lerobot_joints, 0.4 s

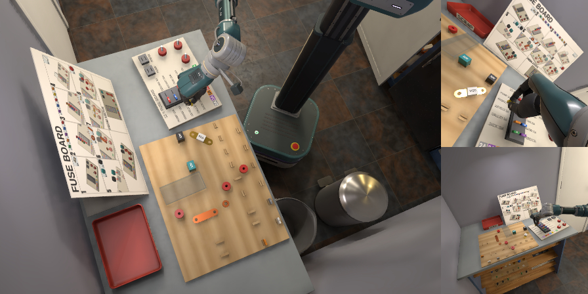R joints -15 45 1 121 8 -82 67, 415 -384 99, 4 -4 -100, 69 -72 6, 0, tips 15 39 124, 16 54 126, 7 45 63, -10 43 56, -22 41 51. Torso joints 872. Base. Camera 839 -220 1045, -32 -3 -95, -33 94 8
{"j1.pos": -14.5, "j2.pos": 45.5, "j3.pos": 1.3, "j4.pos": 120.8, "j5.pos": 7.7, "j6.pos": -81.9, "j7.pos": 67.0, "grip.pos": 0, "thumb_x.pos": 15.1, "thumb_y.pos": 38.8, "thumb_z.pos": 124.3, "index_x.pos": 16.4, "index_y.pos": 54.3, "index_z.pos": 125.9, "middle_x.pos": 6.7, "middle_y.pos": 45.4, "middle_z.pos": 62.6, "ring_x.pos": -10.4, "ring_y.pos": 43.2, "ring_z.pos": 55.6, "little_x.pos": -21.9, "little_y.pos": 41.4, "little_z.pos": 50.8, "t1.pos": 871.8, "forward.pos": 0.0, "left.pos": 0.0, "turn_left.pos": 0.0}

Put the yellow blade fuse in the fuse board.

{"j1.pos": -29.5, "j2.pos": 48.9, "j3.pos": 16.2, "j4.pos": 116.9, "j5.pos": 14.7, "j6.pos": -68.9, "j7.pos": 63.1, "grip.pos": 0, "thumb_x.pos": 15.9, "thumb_y.pos": 47.4, "thumb_z.pos": 122.1, "index_x.pos": 17.9, "index_y.pos": 44.6, "index_z.pos": 122.5, "middle_x.pos": 6.7, "middle_y.pos": 44.5, "middle_z.pos": 63.1, "ring_x.pos": -10.6, "ring_y.pos": 43.6, "ring_z.pos": 55.4, "little_x.pos": -21.4, "little_y.pos": 41.3, "little_z.pos": 50.8, "t1.pos": 871.9, "forward.pos": -0.2, "left.pos": -0.1, "turn_left.pos": 0.0}
